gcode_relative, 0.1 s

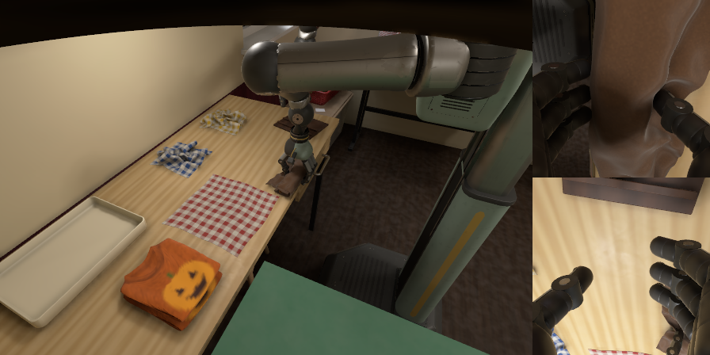R 529 -165 922, 14 -1 -99, -99 3 -15, 48, tips 0 -34 145, 23 32 146, 0 32 147, -23 32 146. L 410 74 798, -1 -1 -100, 100 0 -1, 50, tips 0 35 144, 23 -32 146, 0 -32 146, -23 -33 147. Base. Camera 173 842 1446, 32 -70 -64, -91 -42 1

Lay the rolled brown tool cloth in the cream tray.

T1 G91 G1 X0.0 Y0.0 Z0.0 A0.0 B0.0 C0.0 S48.9
T2 G91 G1 X-0.9 Y0.0 Z-0.5 A0.2 B-0.3 C0.0 S59.0
T2 M100 (thumb) 0.0 2.2 0.0
T2 M100 (index) 0.0 -1.8 0.0
T2 M100 (middle) 0.0 -1.8 0.0
T2 M100 (ring) 0.0 -2.2 0.2
